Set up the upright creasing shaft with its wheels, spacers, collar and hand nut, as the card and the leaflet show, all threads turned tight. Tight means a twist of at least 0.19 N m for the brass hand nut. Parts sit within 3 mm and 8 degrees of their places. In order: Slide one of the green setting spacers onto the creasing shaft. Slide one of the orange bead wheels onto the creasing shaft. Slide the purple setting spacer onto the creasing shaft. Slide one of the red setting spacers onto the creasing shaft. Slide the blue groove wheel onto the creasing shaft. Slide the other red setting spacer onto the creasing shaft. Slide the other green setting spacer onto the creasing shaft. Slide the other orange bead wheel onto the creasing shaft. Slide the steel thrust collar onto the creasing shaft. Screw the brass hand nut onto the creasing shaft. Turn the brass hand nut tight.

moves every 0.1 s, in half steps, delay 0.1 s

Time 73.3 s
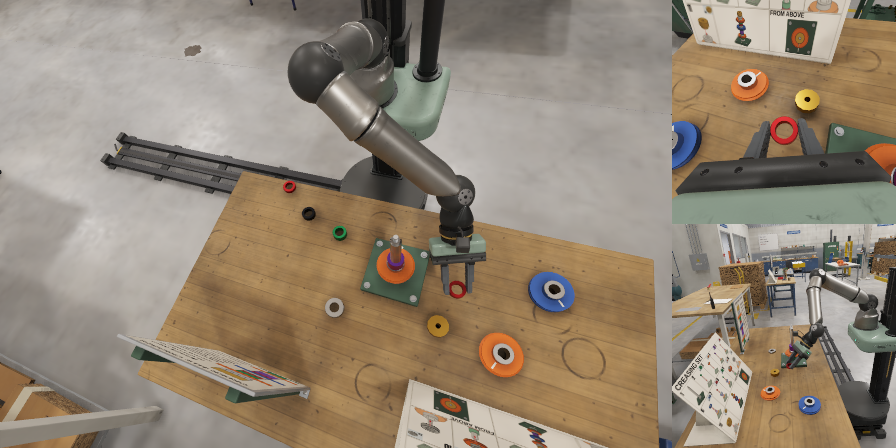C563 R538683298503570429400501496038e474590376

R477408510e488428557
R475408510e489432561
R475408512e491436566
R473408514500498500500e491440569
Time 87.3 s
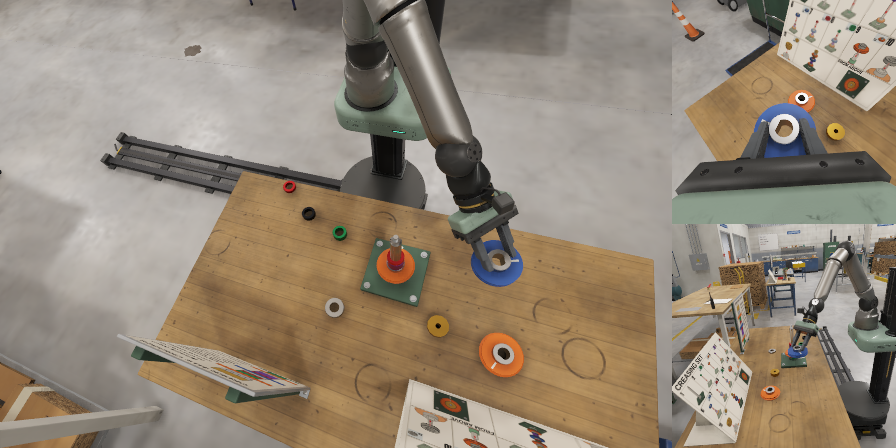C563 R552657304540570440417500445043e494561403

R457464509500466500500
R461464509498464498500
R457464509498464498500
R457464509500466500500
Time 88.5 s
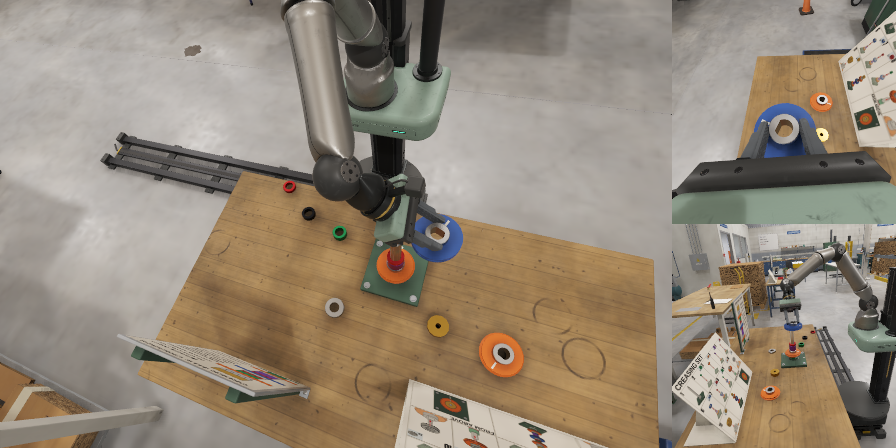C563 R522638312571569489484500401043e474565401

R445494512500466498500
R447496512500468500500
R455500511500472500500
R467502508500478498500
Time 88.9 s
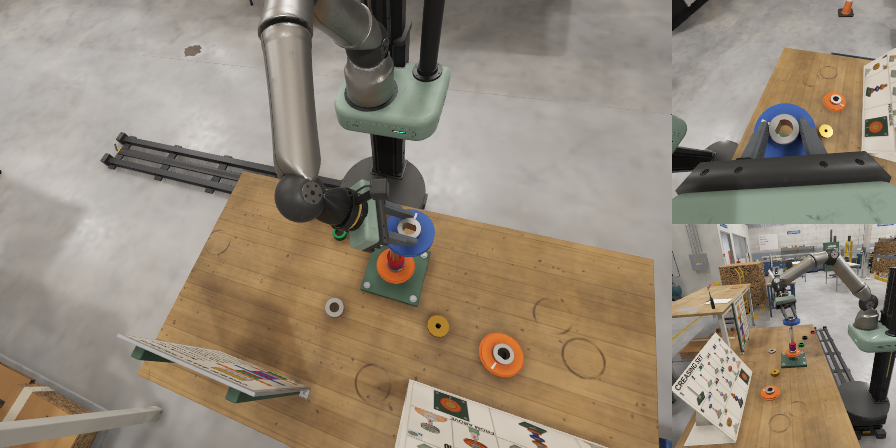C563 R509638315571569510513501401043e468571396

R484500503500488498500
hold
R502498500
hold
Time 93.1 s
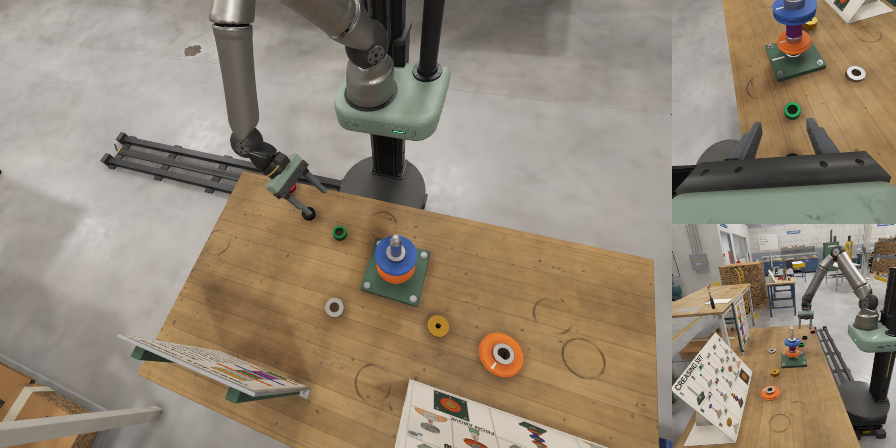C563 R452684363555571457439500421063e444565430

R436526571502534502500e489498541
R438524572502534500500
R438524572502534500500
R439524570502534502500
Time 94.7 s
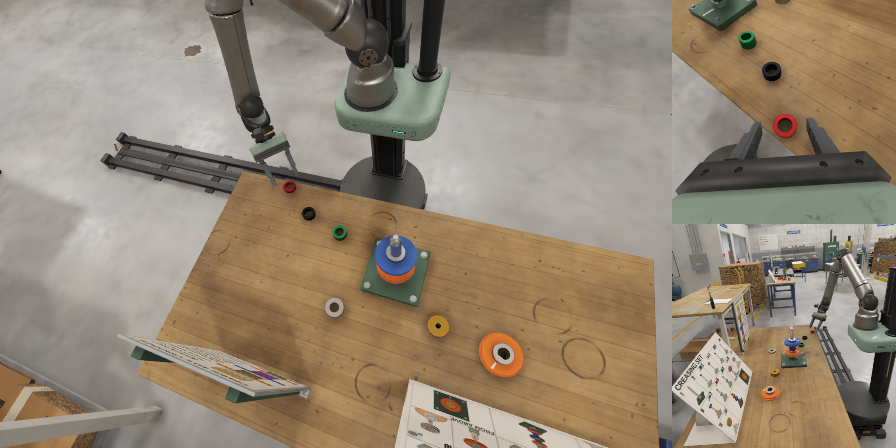C563 R428702388528573438409501459063e429574447

R505524488500500502460
R502512494500500502460
R500502496500502500460
R500500498500502500490
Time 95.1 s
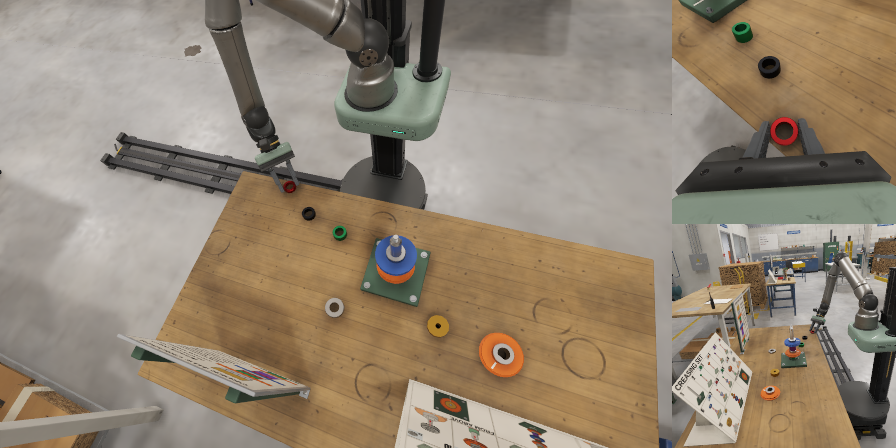C563 R429706386528573438409500459039e426577446

R500500500500500500490
R500500500500500500490
hold
hold
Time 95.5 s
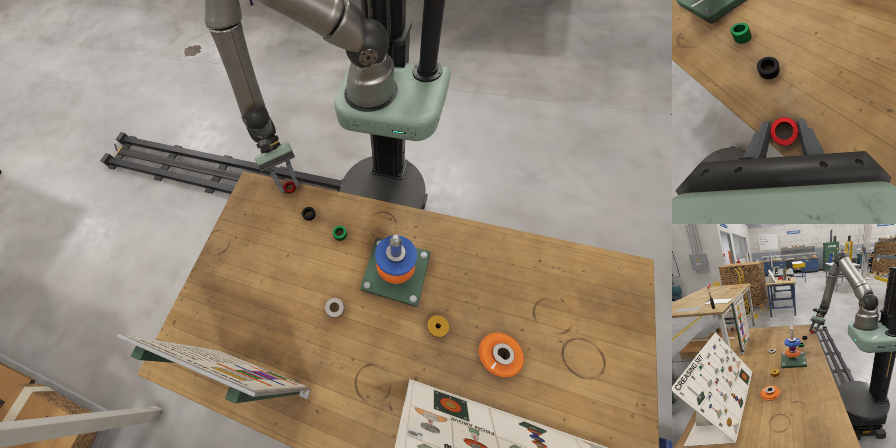C563 R429706386527573437408500460039e426577446

hold
R502472498
R509442493
R524426480502498500500
R539424463
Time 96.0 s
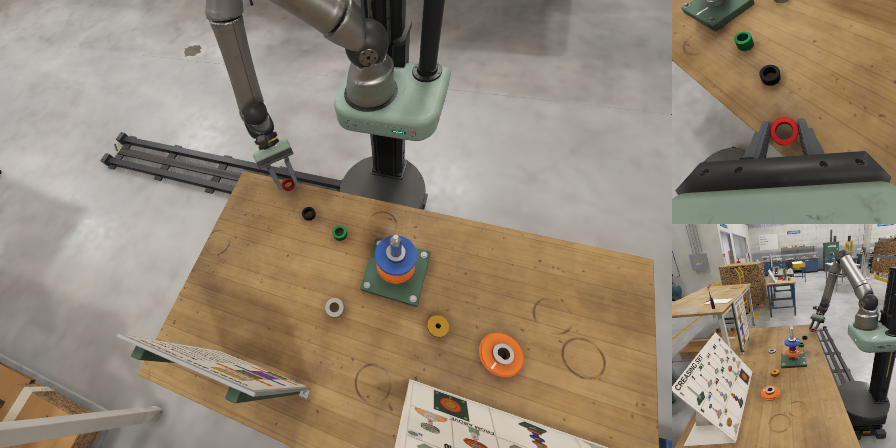C563 R430698385527573438408500460039e436568445

R552428450500498500500
R558434444498498500500
R561436442498496498500
R563436443
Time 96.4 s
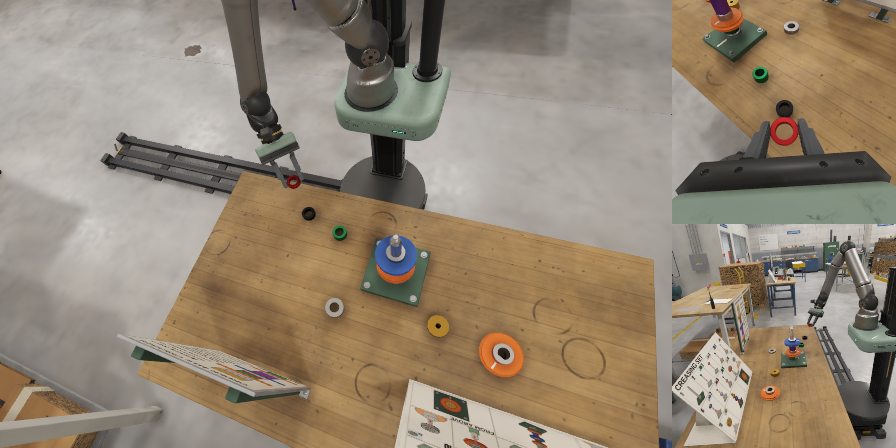C563 R444680372528573438409500458039e454557441

R565440443500498500500
R563440441500498500500
R563440439
R565444439498496500500
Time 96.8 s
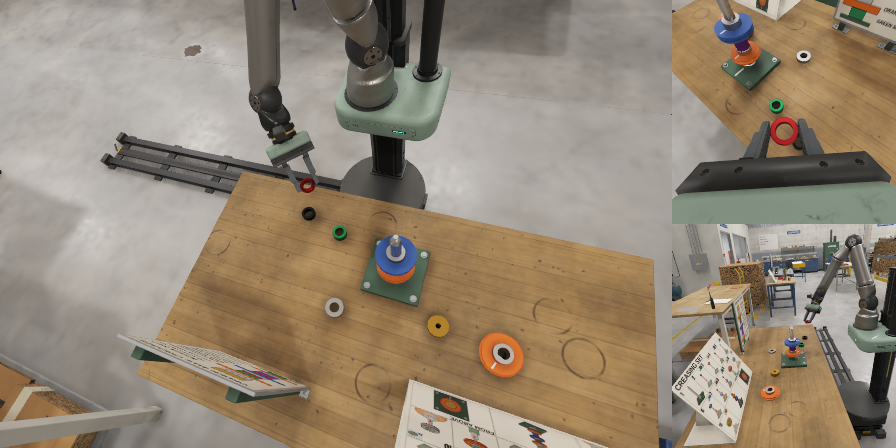C563 R456668360529574439410500457039e471551440

R567446439
R565448437500498500500
R567450437
R567454437500498498500
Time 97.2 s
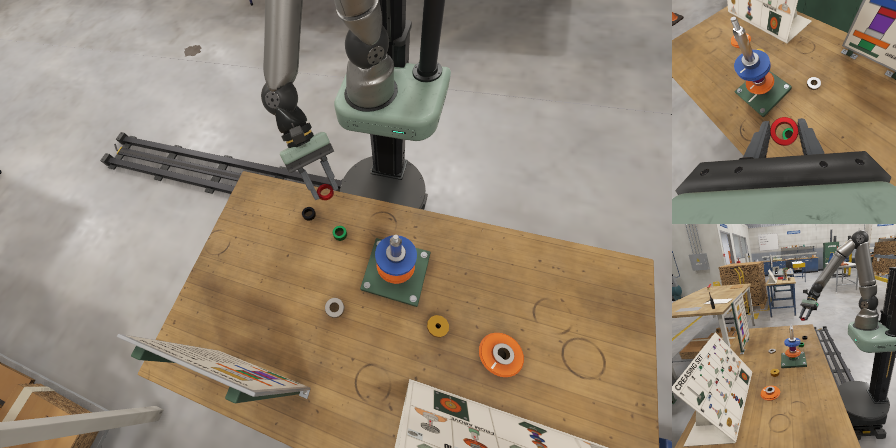C563 R471656346530574439411500455039e481549439

R569458435
R569462433498498500500
R571468435498496500500
R569474435
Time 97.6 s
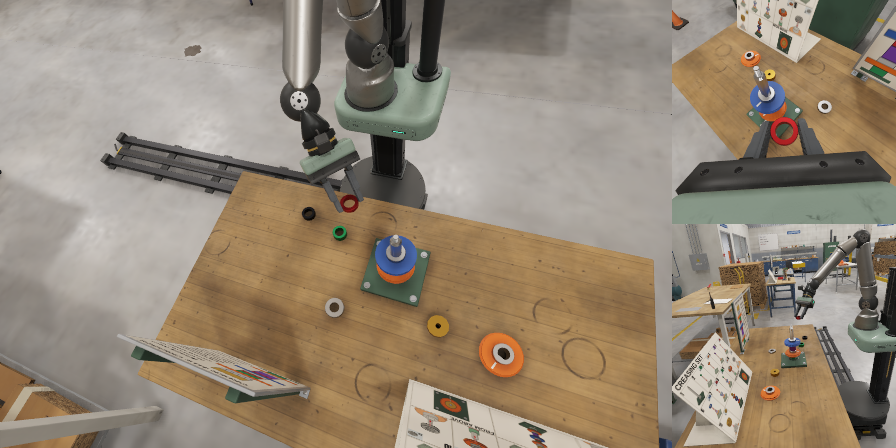C563 R487647332532573440411500454039e483549436

R567482435500498500500
R565488441
R556494448
R543498459
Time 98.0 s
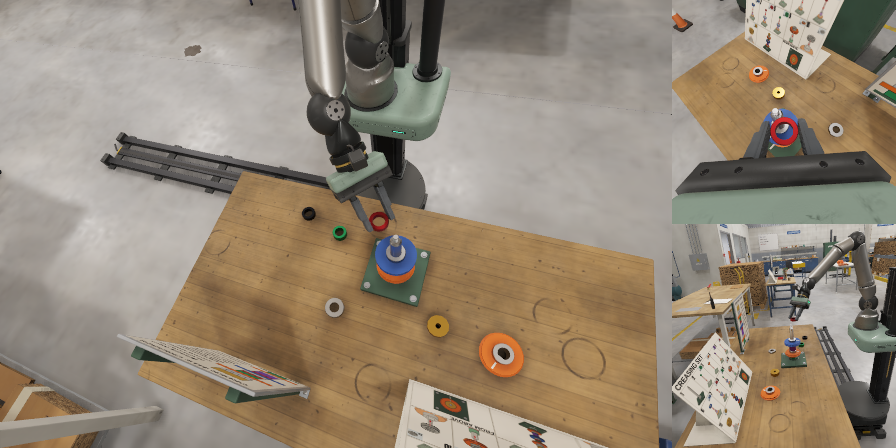C563 R502644318532573440412500452039e482551427

R524498476500498500500
hold
hold
hold
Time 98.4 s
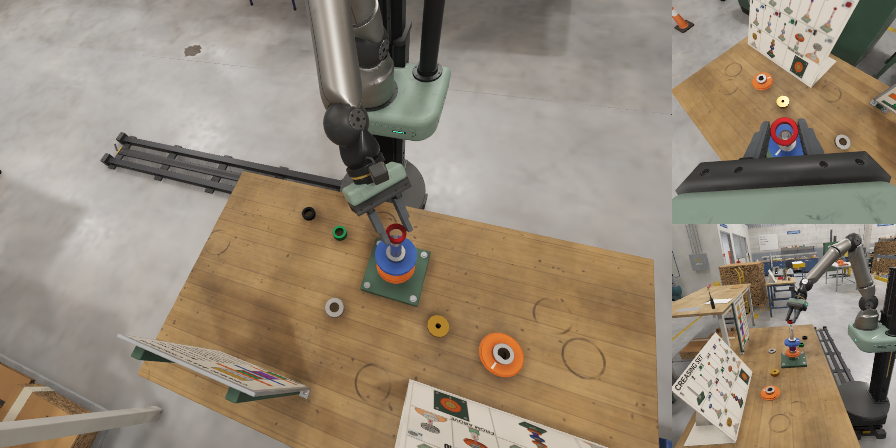C563 R506644314533574441412500452039e482552425

hold
hold
hold
R498502502
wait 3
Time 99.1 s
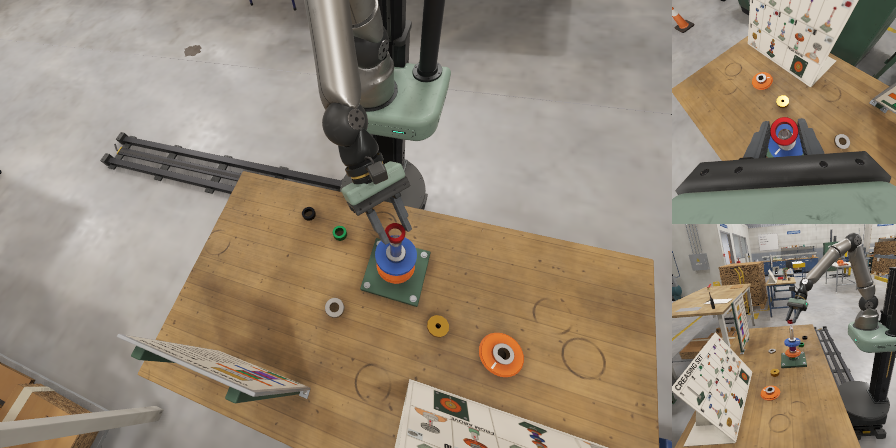C563 R506644314533573441412500452039e482552425

R502518500498500500500
R502534500496500498500
R502538498
R500532500498500500500
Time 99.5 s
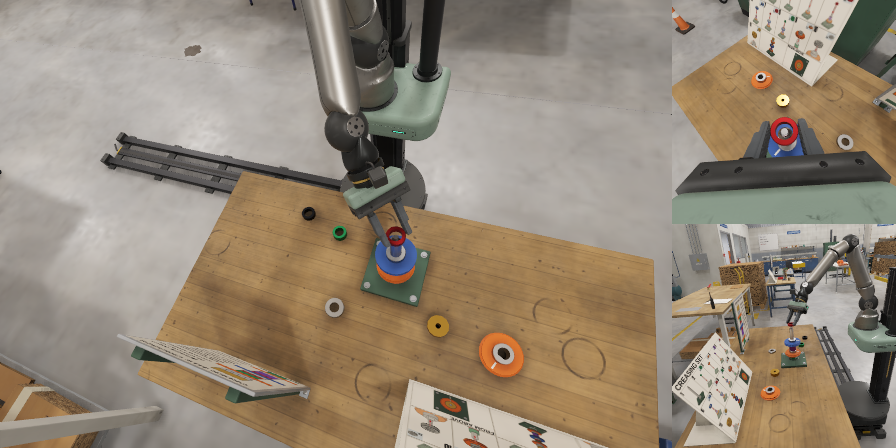C563 R506650314534572439412500452039e477554422

R502534500
R500540500
R500554500
R500564500
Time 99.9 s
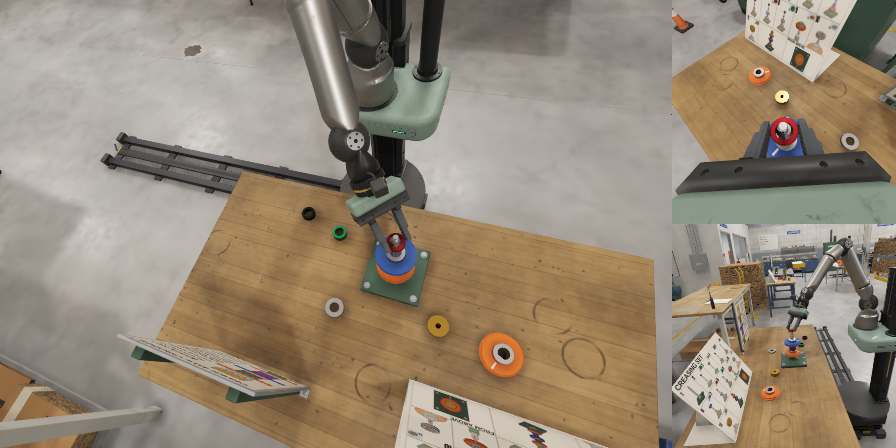C563 R506659314533572439412500452039e468559416

R500554500
R500536500
R500522500
R500512500500500500517
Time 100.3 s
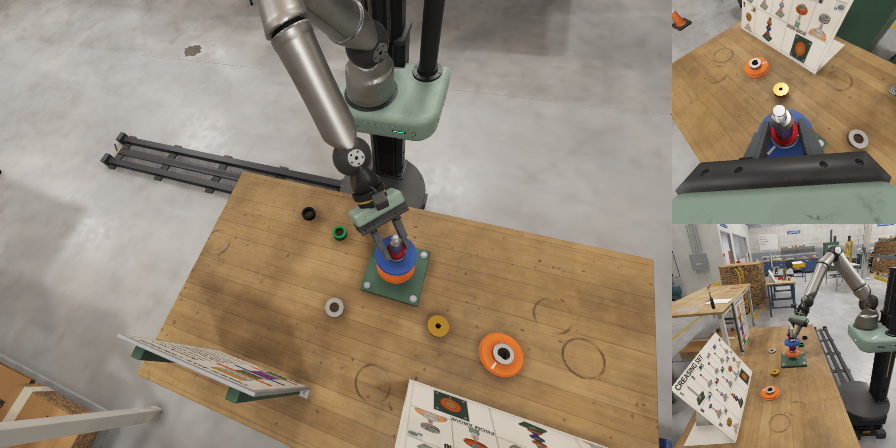C563 R506668314533572439412500452039e456567410

hold
R500500500
R500498500
hold
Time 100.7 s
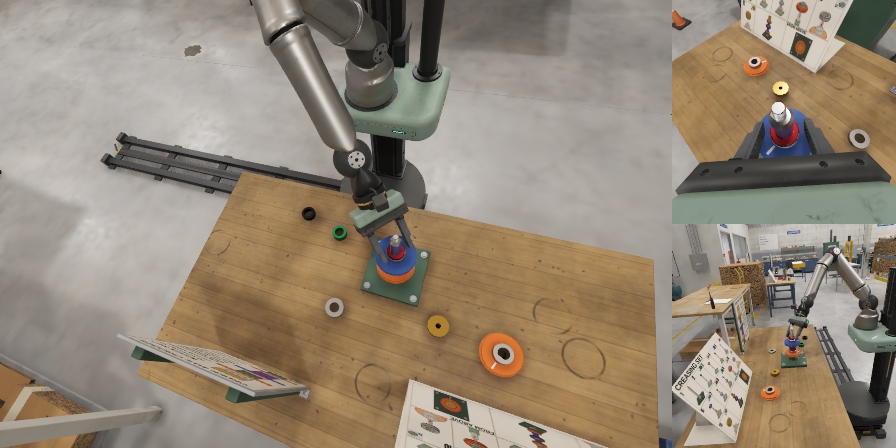C563 R506669314533572439412500452056e456567410

hold
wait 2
R486488523500502500508
R472480546
R456492557500508500500
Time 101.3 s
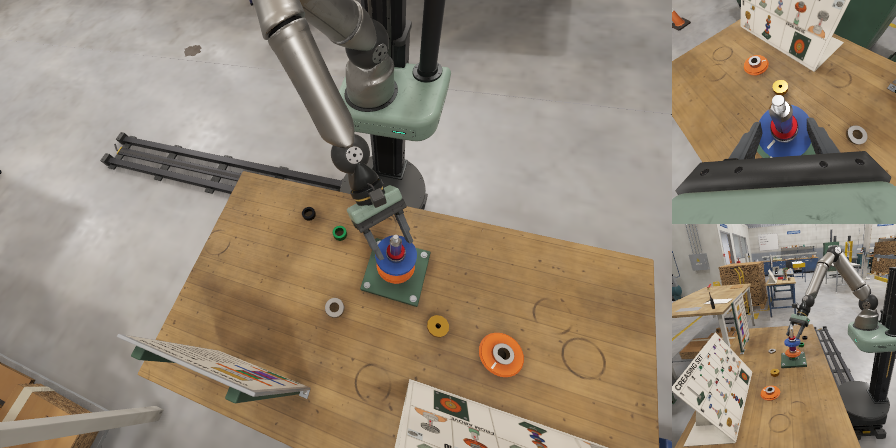C563 R502666321532572438412499453064e454564416

R443514558500516500500
R436538553500524500500
R432558545500528500500e396568522
R431568539502530498500e398582516
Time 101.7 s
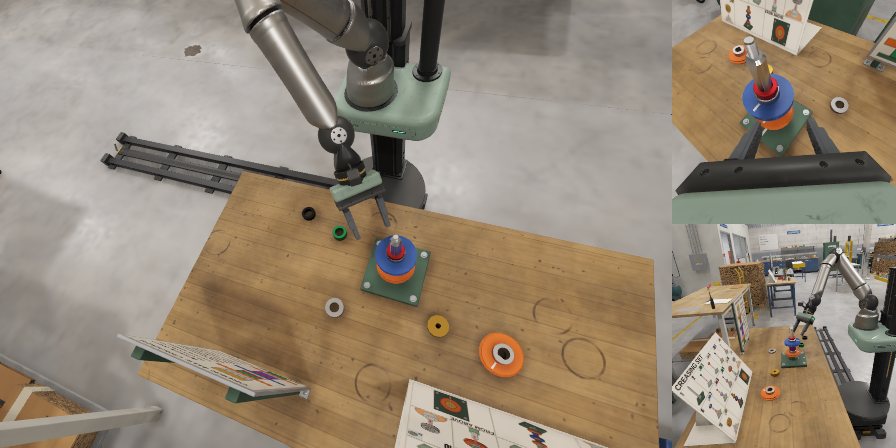C563 R489674331522572434405499468064e436573425

R433568541500532498500
R433568541500532500500
R433566539502530502500
R445554534502526502500e455560515
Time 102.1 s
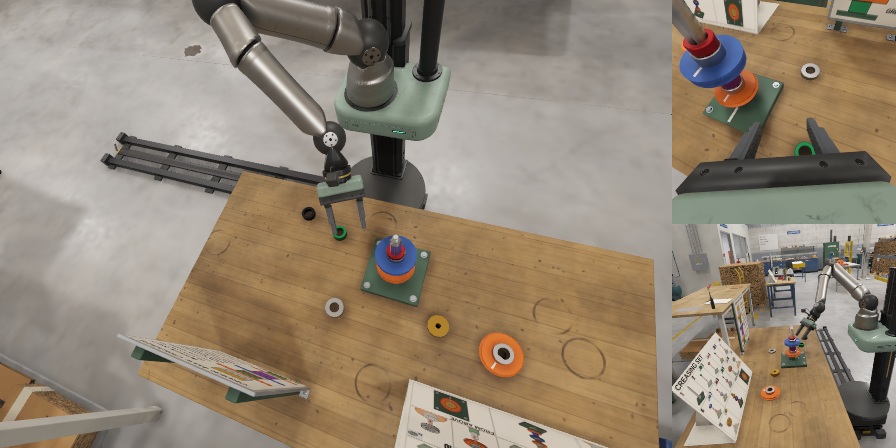C563 R474689340506572431400500492064e419590429

R460540525500520500500e465552515
R477524514
hold
hold
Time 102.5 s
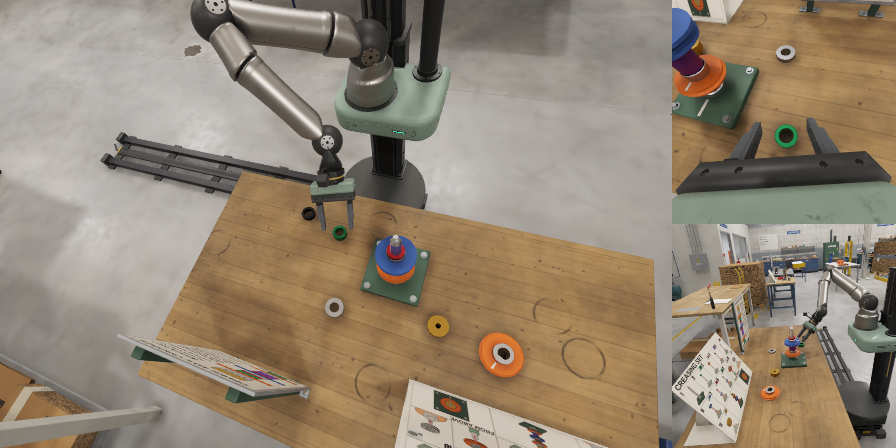C563 R468695343500572431400500500064e414598432

hold
R498518500
R498538498500502500500
R498542498
R500536500e483544489
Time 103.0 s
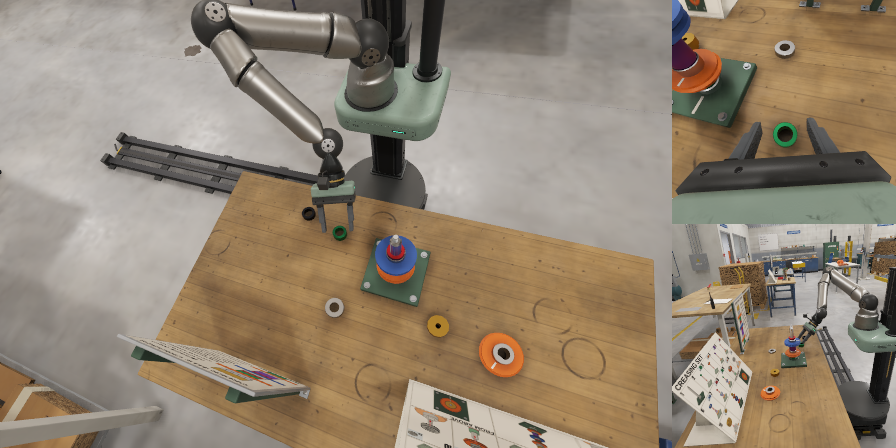C563 R468701343499572431400500501064e412604429

R500528502e486536493
R500522502500500500460e492524493
R500510500500500500460e496512498
R500502496500500500460e500504496
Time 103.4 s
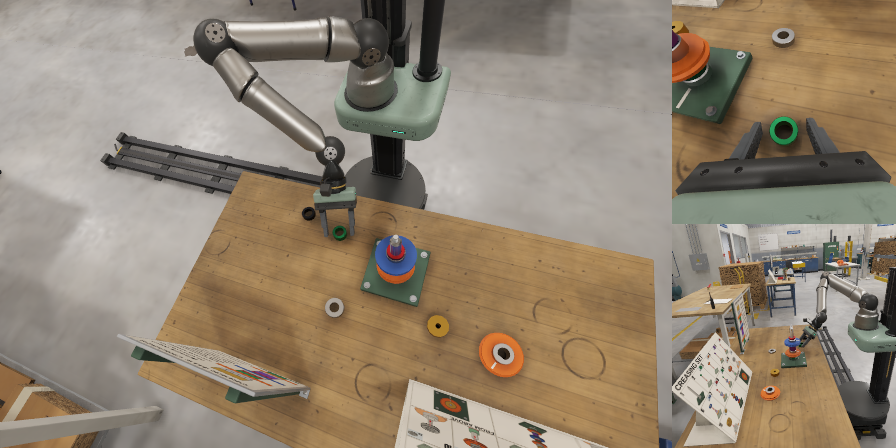C563 R468706343499572431400500501039e410610428

R500500496502500500490e502500496
R500500498502500500490e500498500
R500500500500500500490
hold
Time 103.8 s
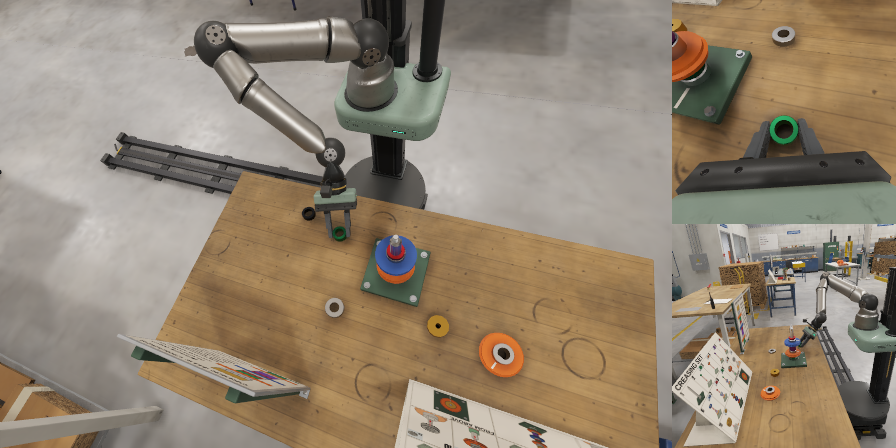C563 R468706343499573431400500501039e410610427

hold
hold
R500474500
R502444498500498500500
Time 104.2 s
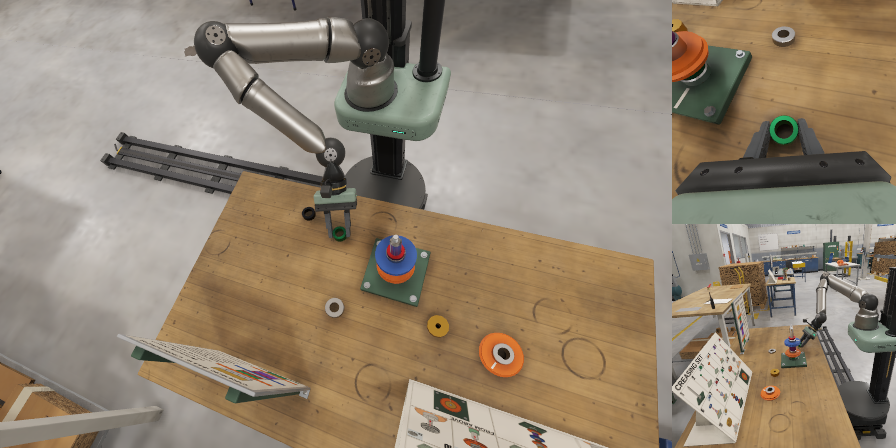C563 R468703342499573431400500501039e411608428

R510422495500494500500e536406523
R515412489500490500500e550398528
R521406484500486500500e564390529
R526404480500482500500e578388530
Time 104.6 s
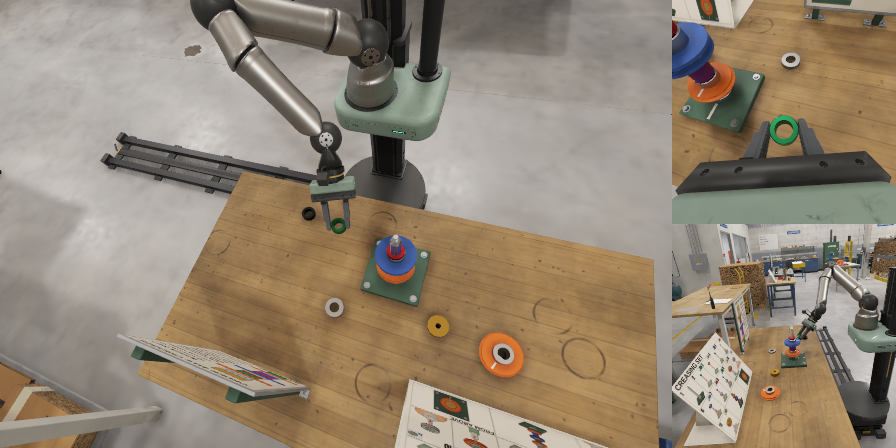C563 R471684340504573431400500494039e422585433

R528404478500480500500
R530404478498482500500
R532408476498482500500
R532408474500480498500
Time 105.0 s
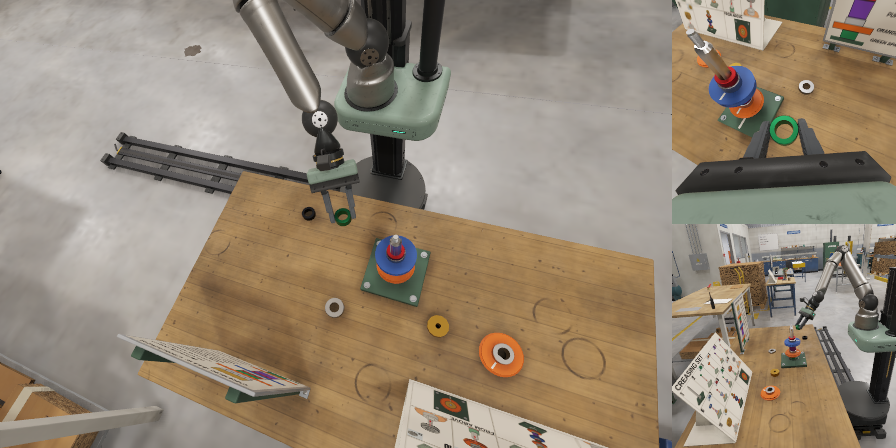C563 R478663336514572432402500480039e447561439

R538410471500480498500
R547416467500480500500
R555438456500480500500
R566460449500482500500
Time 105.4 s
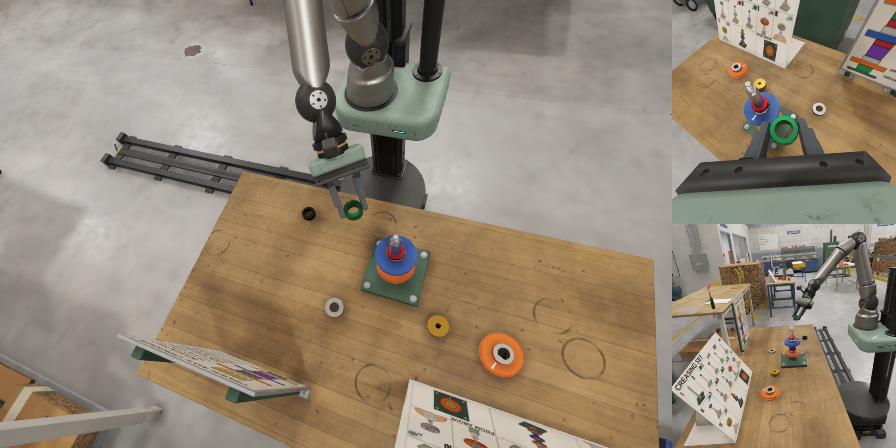C563 R488645328524573436406500465039e476550439

R568480445500484500500
R566494447500484500500
R556500452498488500500
R545502463498490500500
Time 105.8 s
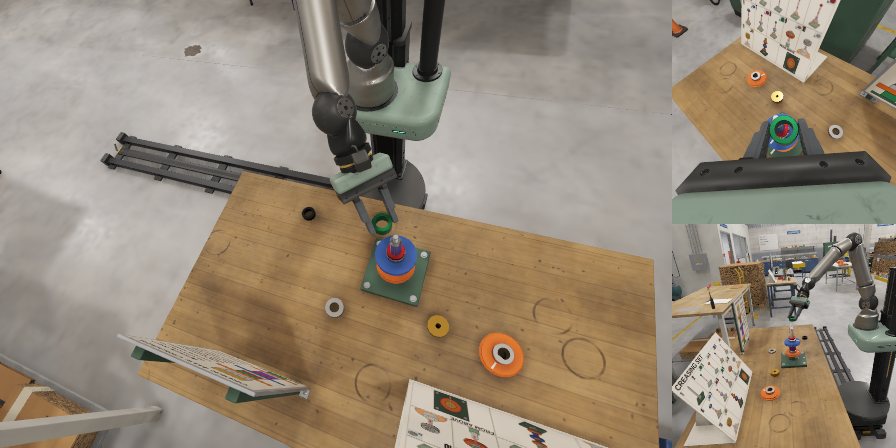C563 R502643316531573439411500454039e475552428

R528500480
hold
hold
hold
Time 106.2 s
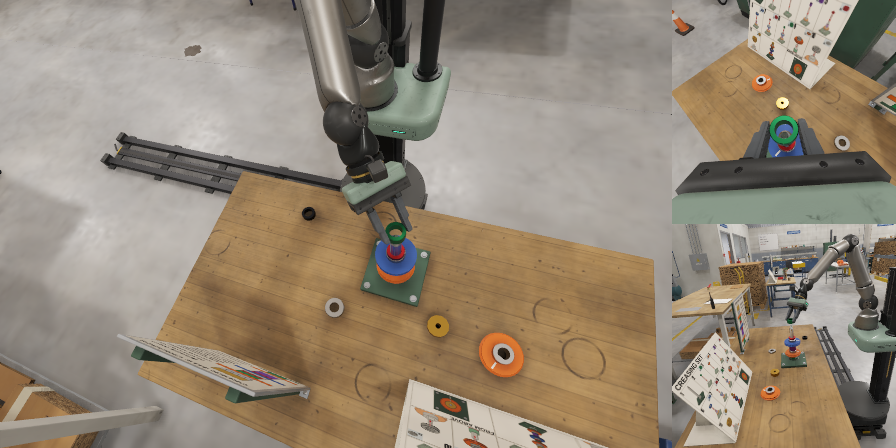C563 R506643314533572439412500452039e475553425

R500518502
R500536504
R500538502
R500532500
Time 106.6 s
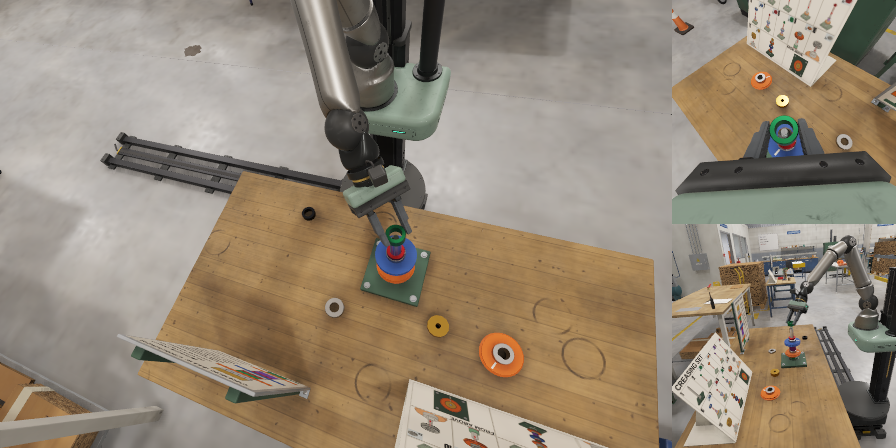C563 R506649314533572439412500452039e471555422

R500530500
R500532500
R500542500
R500552500
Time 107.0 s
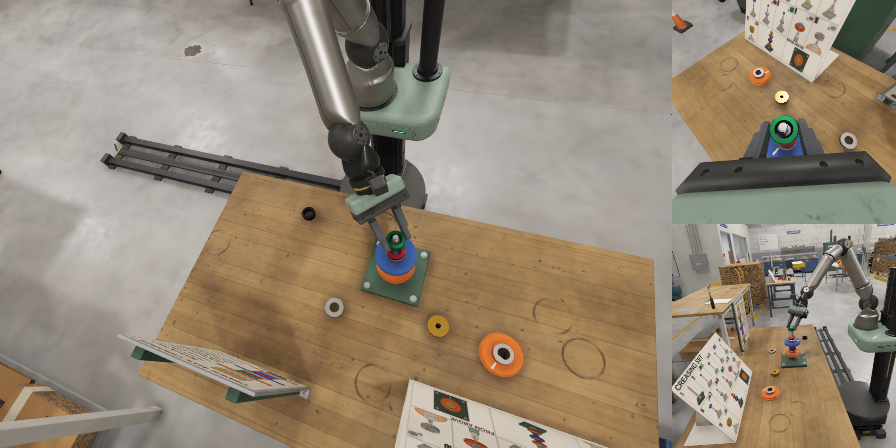C563 R506659314533572439412500452039e466558418

R500548500
R500534502
R500520502
R500510500500500500517
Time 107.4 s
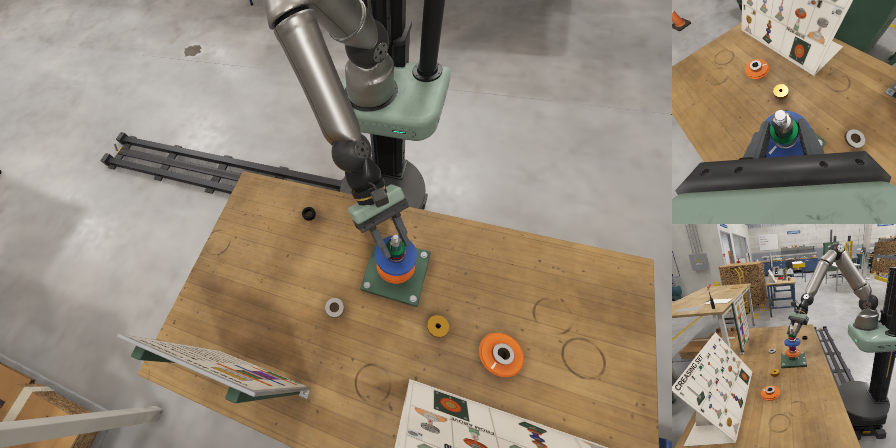C563 R506665314533572439412500452044e460563413

hold
R500500500
hold
R500498500
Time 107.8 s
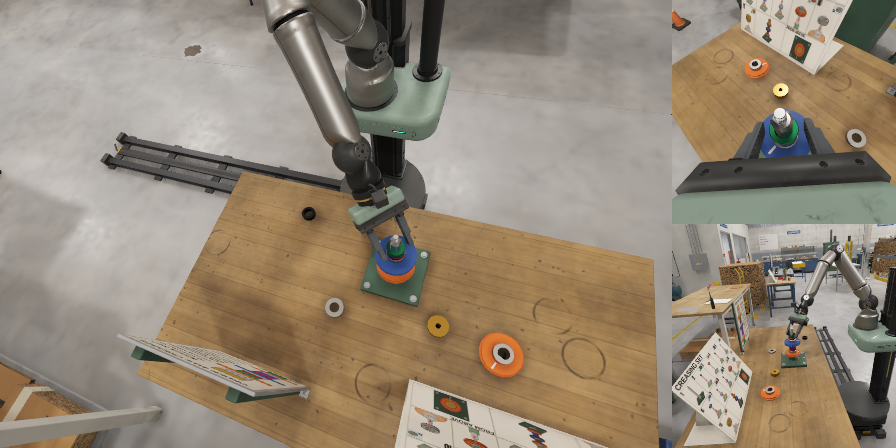C563 R506665314533572439412500452056e460563412

hold
hold
R488488521500500500512
R479472537
R493456516502496500500
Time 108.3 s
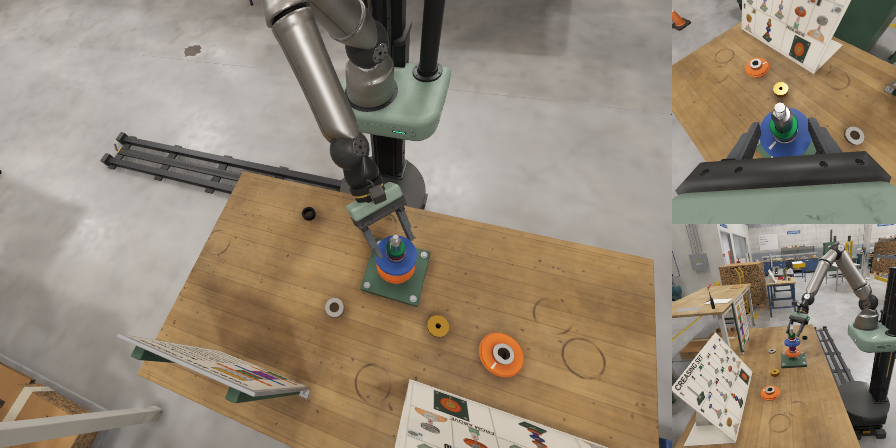C563 R503662318533572439412500452068e459561418

R516450477504492500500
R534450444504490502500
R542456427502490502500
R548466419502492502500
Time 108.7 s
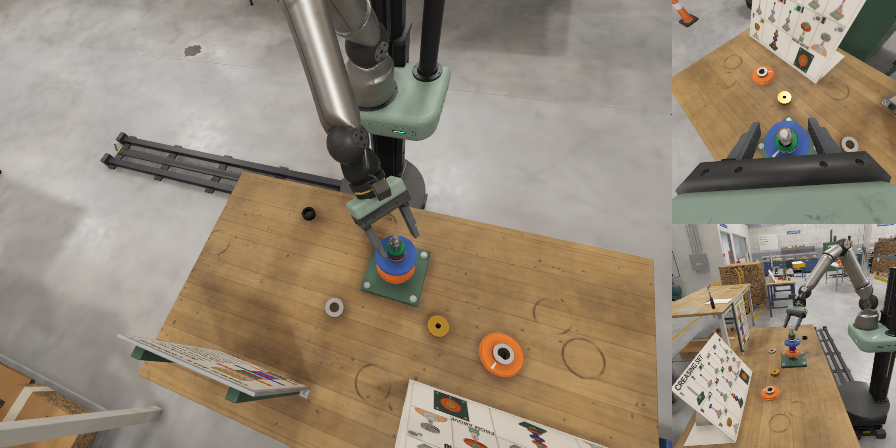C563 R510651308536574443416500446068e472558415

R550472420502492502500
R554480418502490502500
R556490418504488502500
R562504422504488502500
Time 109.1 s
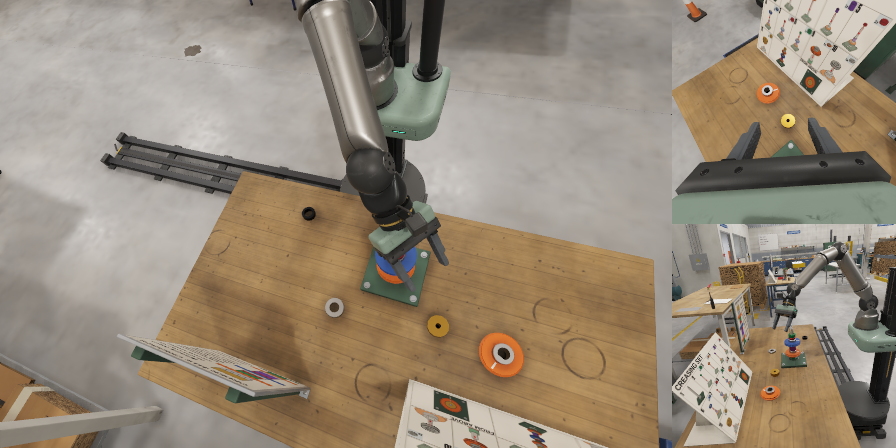C563 R522647290539576448420500440068e481564400

R564520427502488502500
R563538435502488502500
R562552445502488502500
R560564454502488502500
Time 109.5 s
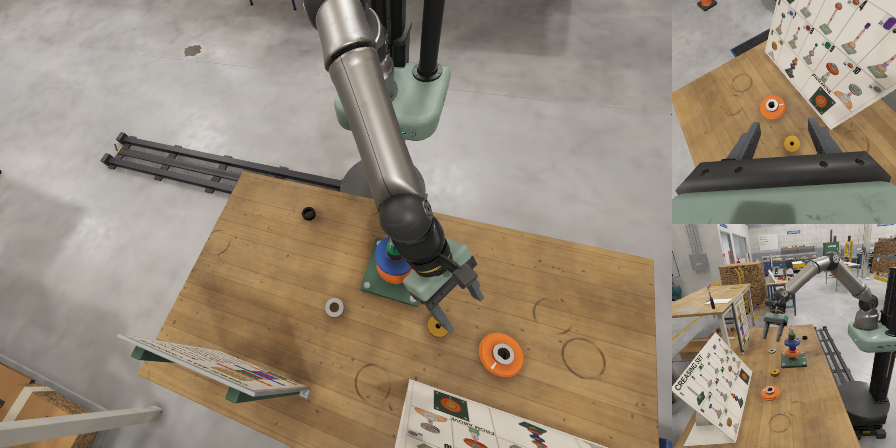C563 R536655275543578455427501432068e488577383

R555576464502490502500
R550584476502490502500
R550586482500490502500
R543588487500492502500
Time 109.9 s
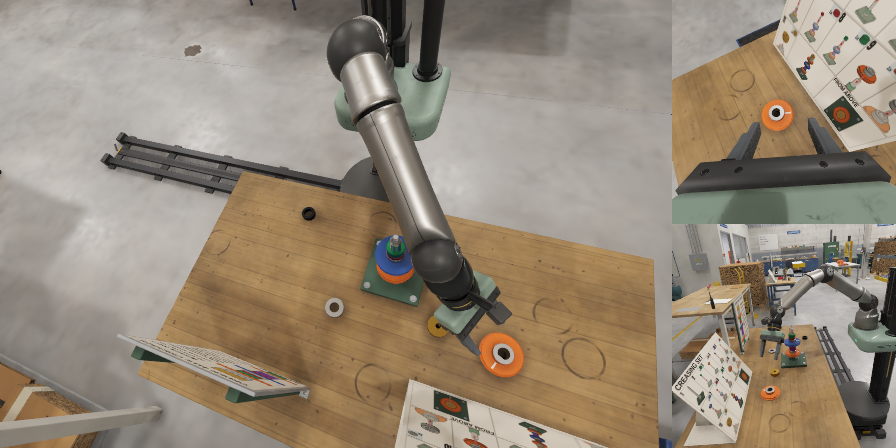C563 R549675269545580460433500426068e494592372

R541588493502492502500
R533574494502494502500
R522556496500496502500
R512530499
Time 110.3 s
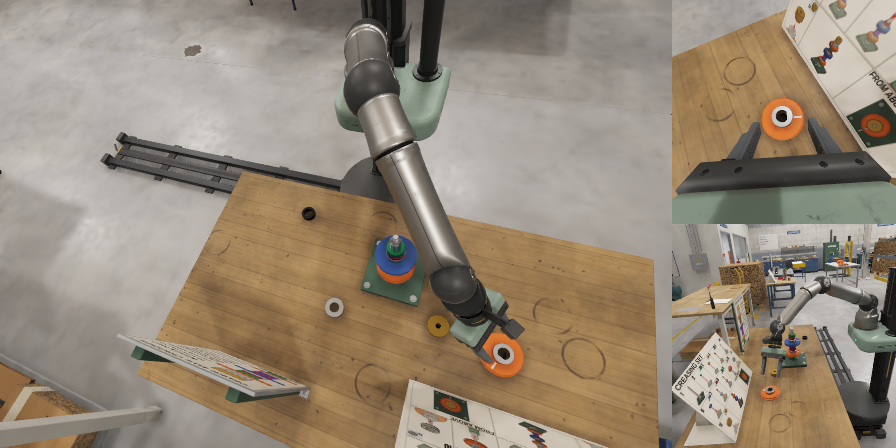C563 R555689267545581463436500423068e499604366

R504508500
hold
hold
R511520493
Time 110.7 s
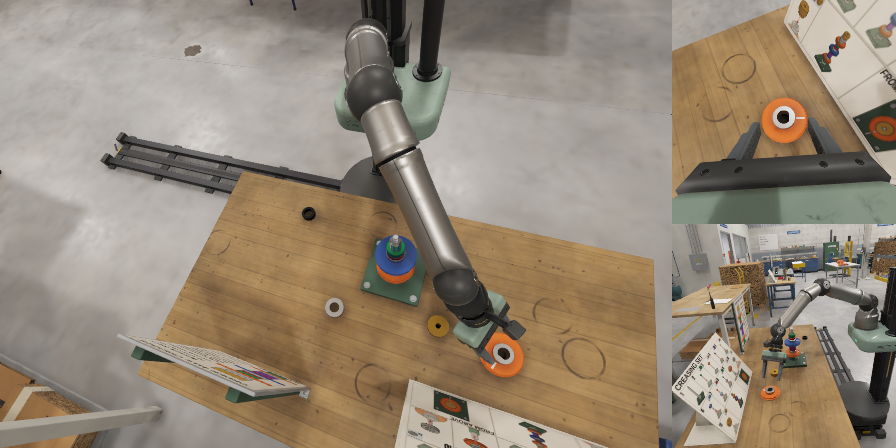C563 R556691268545581463436500423068e499604365

R519538485
R523546482
R521542486
R515534489
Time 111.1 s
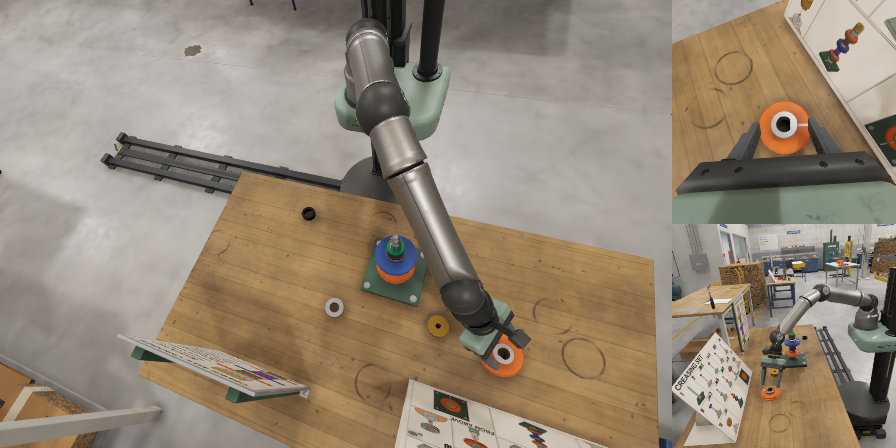C563 R560700264545581463436500423068e504614362

R509524493500498500460
R504512496500498500460
R504504496500500498460
R502502498500502500490
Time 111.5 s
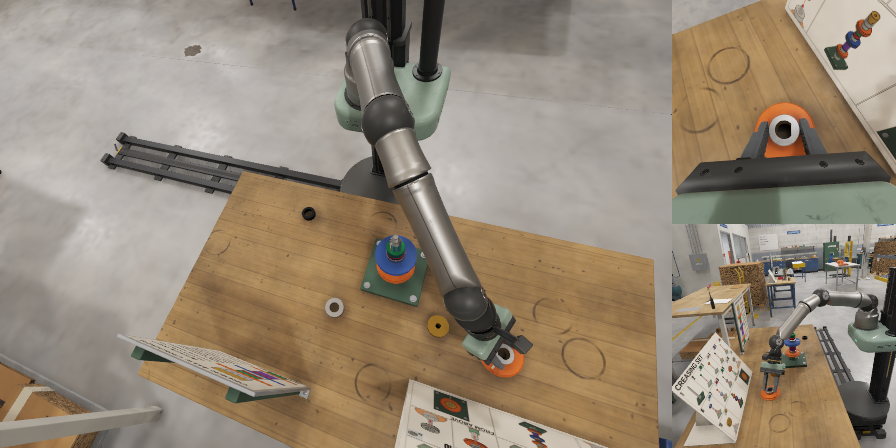C563 R562703263546581463437500422043e505618361

R500502498500500500490
R500502500500500500490
hold
R500502500500500500500
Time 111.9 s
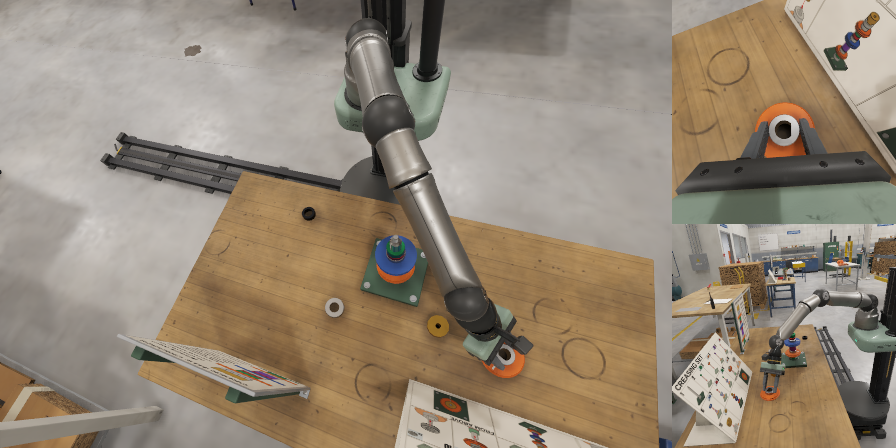C563 R562703263546581463437500423043e505618361

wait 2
R498474502500502500500
R496446504500508500500
R487428507500520500500
R481434515500530500500
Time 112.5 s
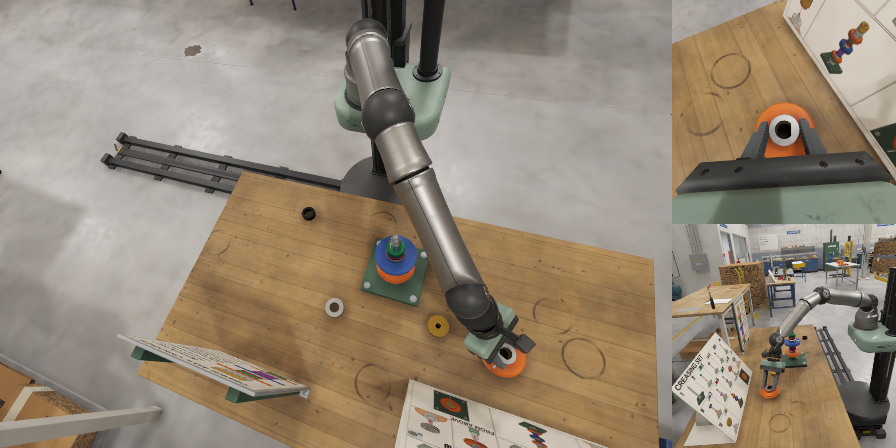C563 R561695263544581461433500426043e505609364

R477446516500534500500
R475458516500534500500
R475466516500534500500
R475466518500536500500
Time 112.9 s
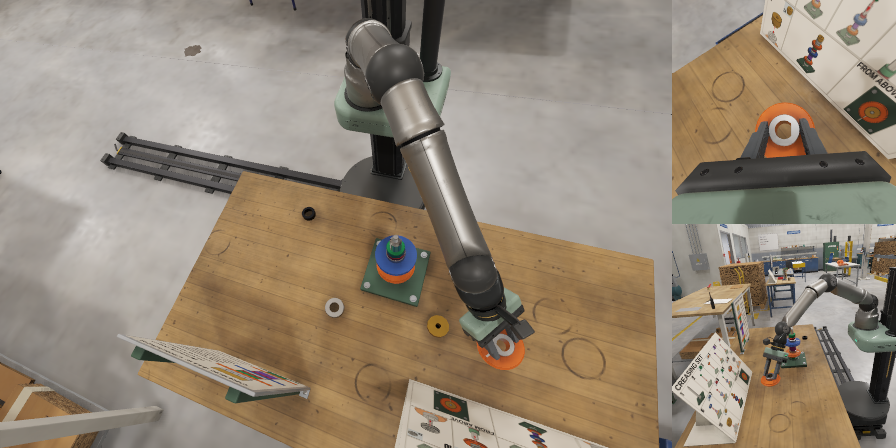C563 R556685267532581451416500446043e511593372

R475466518500536500500
R475466518500536502500
R475466518500536502500
R475466518500534500500
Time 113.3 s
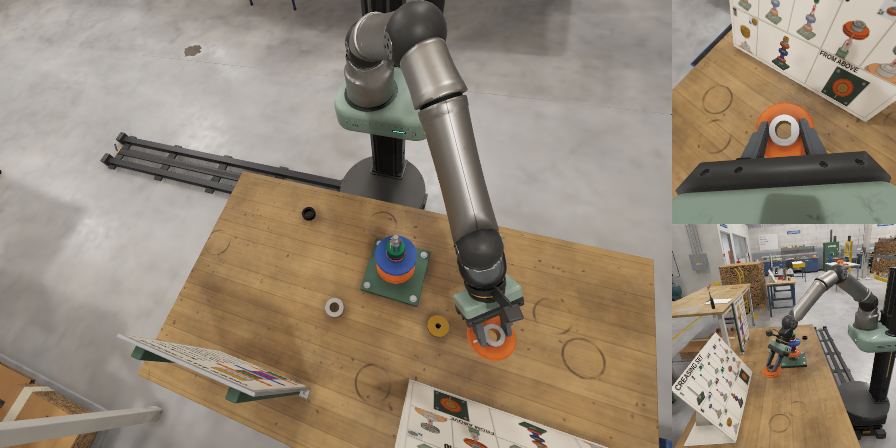C563 R550678271517581444404500471043e522584381

R473466518500534500500e559482541
R474466520500536500500e563486543
R478466522500536502500
R474468520500536502500
